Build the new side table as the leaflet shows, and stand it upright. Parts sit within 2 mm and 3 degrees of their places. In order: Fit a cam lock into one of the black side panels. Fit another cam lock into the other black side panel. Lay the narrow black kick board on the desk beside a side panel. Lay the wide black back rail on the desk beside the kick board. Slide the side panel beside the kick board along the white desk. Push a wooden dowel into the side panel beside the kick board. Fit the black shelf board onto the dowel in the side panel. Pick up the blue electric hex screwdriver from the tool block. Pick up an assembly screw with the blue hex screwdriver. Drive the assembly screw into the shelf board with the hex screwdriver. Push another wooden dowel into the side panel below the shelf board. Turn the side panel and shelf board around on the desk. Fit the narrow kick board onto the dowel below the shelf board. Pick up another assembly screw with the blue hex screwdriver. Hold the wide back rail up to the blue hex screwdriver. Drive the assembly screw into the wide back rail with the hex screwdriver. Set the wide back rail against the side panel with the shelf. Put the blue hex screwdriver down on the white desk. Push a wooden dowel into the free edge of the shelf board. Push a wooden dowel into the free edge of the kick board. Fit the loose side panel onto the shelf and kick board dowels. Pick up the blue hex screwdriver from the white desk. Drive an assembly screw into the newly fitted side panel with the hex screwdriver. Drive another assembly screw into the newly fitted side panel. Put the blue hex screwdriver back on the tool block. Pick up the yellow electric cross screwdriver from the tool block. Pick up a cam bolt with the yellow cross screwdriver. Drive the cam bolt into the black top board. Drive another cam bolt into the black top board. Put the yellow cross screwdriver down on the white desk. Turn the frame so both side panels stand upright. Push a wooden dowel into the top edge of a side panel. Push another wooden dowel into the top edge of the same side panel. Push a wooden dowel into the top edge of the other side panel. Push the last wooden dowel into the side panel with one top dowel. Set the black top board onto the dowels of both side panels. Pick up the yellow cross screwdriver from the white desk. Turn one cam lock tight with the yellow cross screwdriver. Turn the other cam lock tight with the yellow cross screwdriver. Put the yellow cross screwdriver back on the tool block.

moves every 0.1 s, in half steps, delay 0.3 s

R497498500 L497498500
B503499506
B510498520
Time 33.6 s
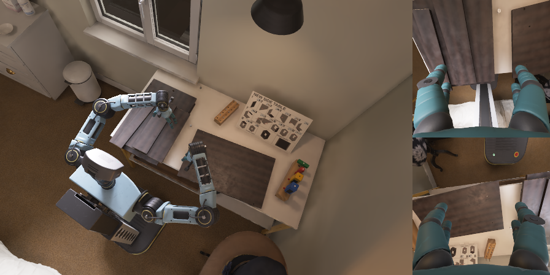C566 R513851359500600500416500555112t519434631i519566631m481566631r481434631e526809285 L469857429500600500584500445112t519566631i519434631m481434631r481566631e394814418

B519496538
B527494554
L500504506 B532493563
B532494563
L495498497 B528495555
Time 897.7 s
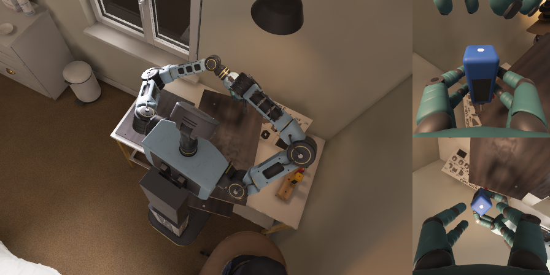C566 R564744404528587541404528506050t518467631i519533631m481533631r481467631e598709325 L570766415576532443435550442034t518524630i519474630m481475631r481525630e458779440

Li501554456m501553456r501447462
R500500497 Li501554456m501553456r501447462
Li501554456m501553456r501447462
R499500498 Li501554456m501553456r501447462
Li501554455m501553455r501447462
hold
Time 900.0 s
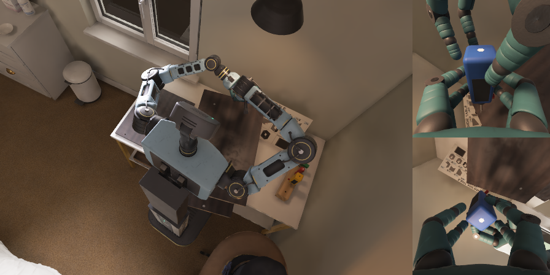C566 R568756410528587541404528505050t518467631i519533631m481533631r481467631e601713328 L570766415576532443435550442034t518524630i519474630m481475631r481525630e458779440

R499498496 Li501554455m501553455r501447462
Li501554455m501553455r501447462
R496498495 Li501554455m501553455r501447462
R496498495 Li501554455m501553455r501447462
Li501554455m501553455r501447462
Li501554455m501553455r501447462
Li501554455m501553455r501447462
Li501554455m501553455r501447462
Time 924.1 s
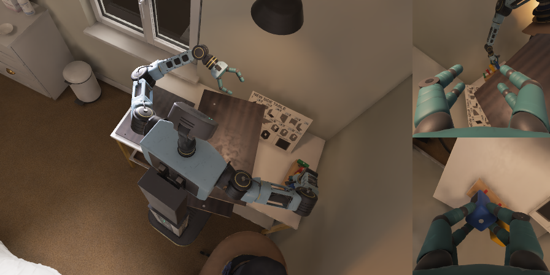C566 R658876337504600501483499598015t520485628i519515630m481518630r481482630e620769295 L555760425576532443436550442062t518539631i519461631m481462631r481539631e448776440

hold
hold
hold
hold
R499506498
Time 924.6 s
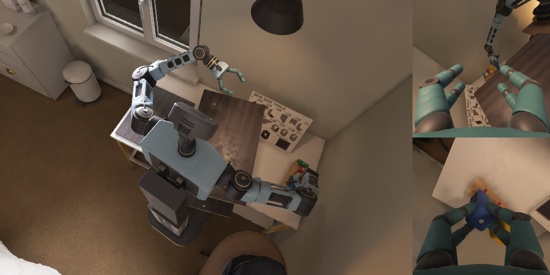C566 R660876337504600502483499598015t520485628i519516630m481518630r481482630e620769294 L557761425576532443435550442062t518539631i519461631m481462631r481539631e449776440

R502504499
R503502497
R500500497
R497498497
R497498497
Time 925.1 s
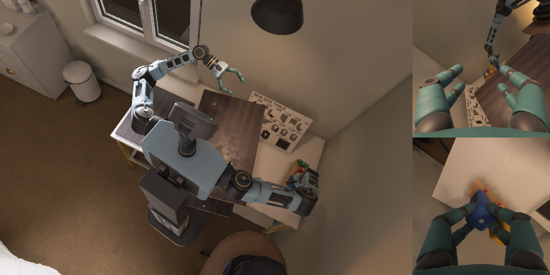C566 R659875338503600502483499599015t520485628i519516630m481518630r481482630e620769294 L557760425576532443436550442062t518539631i519461631m481462631r481539631e448776440

R499500498t499526485i500458469m500458470r500542471
R500498500t500509496i500483493m500483493r500517493
R499496498t500499500i500501500m500501500r500499500
Rt500497500i500503500m500503500r500497500
R499494498t500496500i500504500m500504500r500496500
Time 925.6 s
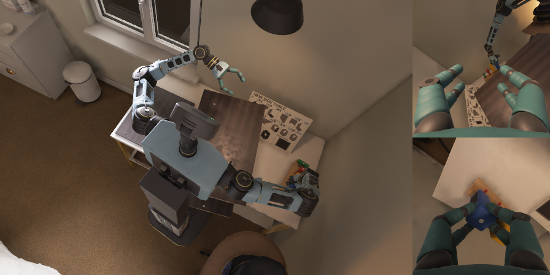C566 R659875337503600502483499598015t520485628i519516630m481518630r481481630e620768293 L557760425576532443435550442062t518539631i519461631m481462631r481539631e448776440

R497488500t499486502i500515500m500513500r500488500
R497480500t499483502i500518500m500515500r500486500
R496466498t499489502i500513501m500511500r500491501
R496454498t499497501i500504501m500504500r500497501
R497442500
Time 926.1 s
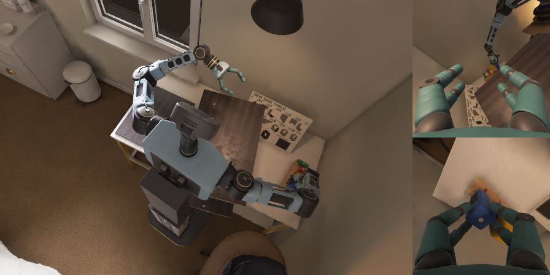C566 R660874337504600502483499598036t520473630i519526630m481527631r481472630e620768293 L557760425576532443435550442062t518539631i519461631m481462631r481539631e448776440

R497438500
R497454500i500499500m500499500
R497474500
hold
hold
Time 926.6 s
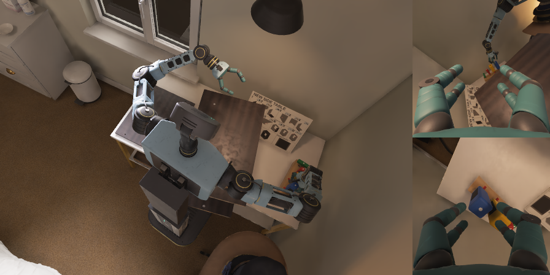C566 R659864337504600502483499598050t519467631i519534631m481534631r481467631e619765287 L557760425576532443435550442062t518539631i519461631m481462631r481539631e448776440

R497498500
hold
hold
hold
R496498498
hold
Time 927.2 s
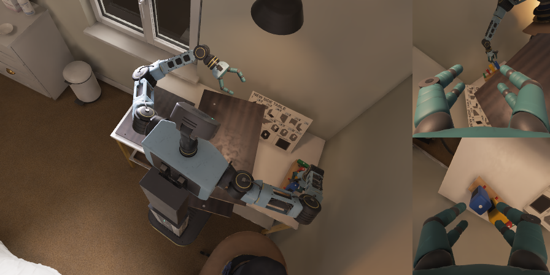C566 R660863337504600502483499598050t519467631i519533631m481533631r481467631e619764286 L557761425576532443435550442062t518539631i519461631m481462631r481539631e448776440

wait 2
R509492514498496501500
R520486530497490503500
R532480551497484503500e517500564
R540478560495480504500e516504578
R539482559497480503500e514506579
R530494548498484504500e509512573
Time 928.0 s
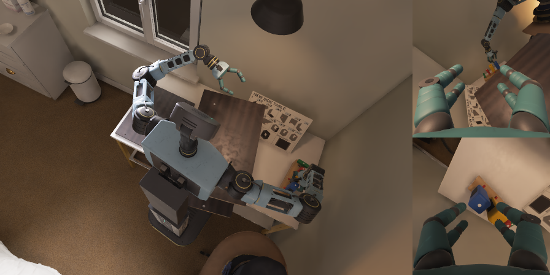C566 R661862339503600502481499598050t519467631i519533631m481533631r481467631e619764288 L557760425576532443435550442062t518539631i519461631m481462631r481539631e448776440

R517512530
R506524513500496500500
R500524503
hold
hold
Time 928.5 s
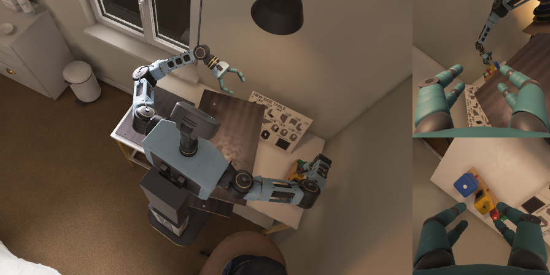C566 R668860349500600500469500595050t519467631i519533631m481533631r481467631e622766302 L557761425576532443435550442062t518539631i519461631m481462631r481539631e448776440

hold
hold
R496512501500506500500
R494526502500510500500
R493536504500514500500
R493538504502516499500
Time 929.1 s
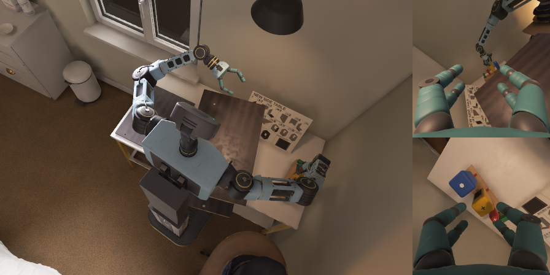C566 R668863350500600500469500595050t519467631i519533631m481533631r481467631e622767304 L557761425576532443435550442062t518539631i519461631m481462631r481539631e448776440

R494534502
R496532501
R497528500
R497526500
R496518498
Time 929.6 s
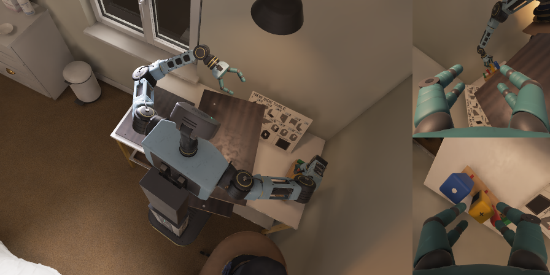C566 R668870351500600500477500597050t519467631i519533631m481533631r481467631e621771308 L557761425576532443435550442062t518539631i519461631m481462631r481539631e448776440

R496508498499500498500
R496502498
hold
hold
hold
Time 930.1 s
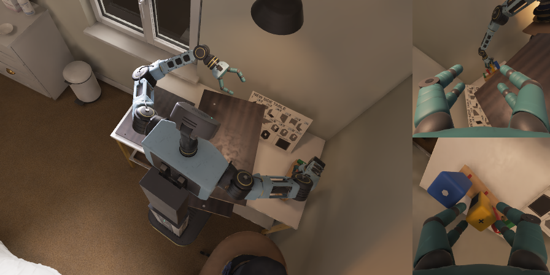C566 R668875351500600500478500598050t519467631i519533631m481533631r481467631e620775310 L557761425576532443435550442062t518539631i519461631m481462631r481539631e448776440

Rt500505500i500495500m500495500r500505500
hold
Rt500505500i500495500m500495500r500505500
Rt500505500i500494500m500495500r500505500
Rt500505500i500494500m500495500r500505500
Rt500505500i500494500m500495500r500506500
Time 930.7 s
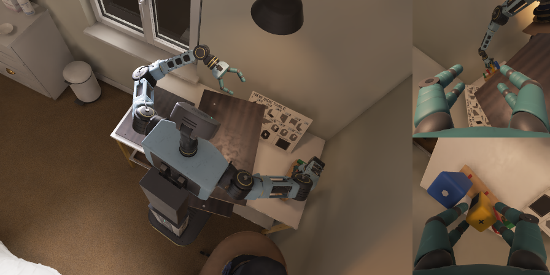C566 R668875351500600500478500598042t519471631i519530631m481530631r481470631e620775310 L557761425576532443435550442062t518539631i519461631m481462631r481539631e448776440

Rt500505500i500494500m500495500r500506500
Rt500505500i500494500m500495500r500506500
Rt500505500i500494500m500501500r500501500
Rt500505500i500494500m500501500r500500499
Rt500503500i500494500
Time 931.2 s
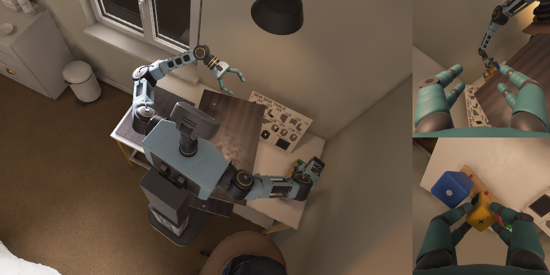C566 R668875351500600500478500598026t519479631i519521631m481524631r481476632e620775310 L557761425576532443435550442062t518539631i519461631m481462631r481539631e448776440

Rt500514494i500478490m500476491r500525490
Rt500524487i500464478m500460480r500540479
Rt500528483i500459470m500456473r500545472
Rt500526485i500460471m500458474r500543473
Rt499525486
hold
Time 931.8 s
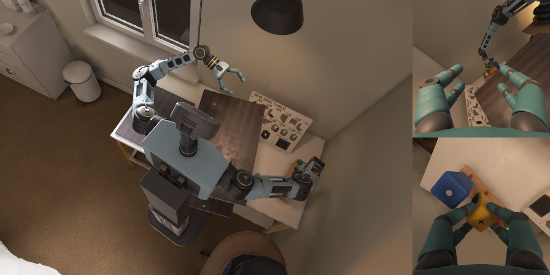C566 R668875351500600500478500598014t519485630i519515631m481521630r481479631e620775310 L557761425576532443435550442062t518539631i519461631m481462631r481539631e448776440

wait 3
R496494498
hold
hold
R496482498
R494472500500500503500
R494460500
R494452500
